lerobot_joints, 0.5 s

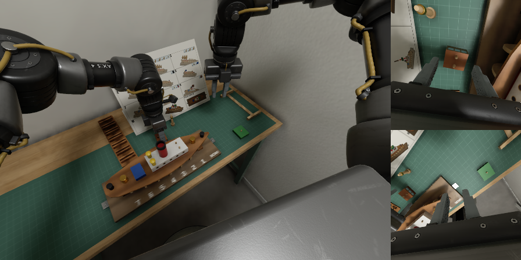R joints 119 32 -118 102 -73 22 -8, 530 -260 216, 0 0 -100, -25 -97 0, 27. L joints 101 -10 -123 73 -60 20 -89, 549 -22 66, 0 0 -100, -99 -11 0, 66. Torso joints 710. Base. Camera 121 -25 599, 58 -20 -79, -33 -94 0
{"right_j1.pos": 119.5, "right_j2.pos": 31.5, "right_j3.pos": -118.4, "right_j4.pos": 102.3, "right_j5.pos": -72.8, "right_j6.pos": 21.9, "right_j7.pos": -7.6, "right_grip.pos": 24, "left_j1.pos": 100.6, "left_j2.pos": -9.9, "left_j3.pos": -122.5, "left_j4.pos": 72.5, "left_j5.pos": -59.6, "left_j6.pos": 19.6, "left_j7.pos": -88.8, "left_grip.pos": 60, "t1.pos": 710.3, "forward.pos": 0.0, "left.pos": 0.0, "turn_left.pos": 0.0}

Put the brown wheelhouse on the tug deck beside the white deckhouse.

{"right_j1.pos": 119.5, "right_j2.pos": 31.6, "right_j3.pos": -118.4, "right_j4.pos": 102.4, "right_j5.pos": -72.8, "right_j6.pos": 21.8, "right_j7.pos": -7.5, "right_grip.pos": 24, "left_j1.pos": 97.1, "left_j2.pos": -10.5, "left_j3.pos": -124.2, "left_j4.pos": 70.4, "left_j5.pos": -58.1, "left_j6.pos": 17.6, "left_j7.pos": -89.1, "left_grip.pos": 60, "t1.pos": 710.3, "forward.pos": 0.1, "left.pos": 0.0, "turn_left.pos": 0.0}
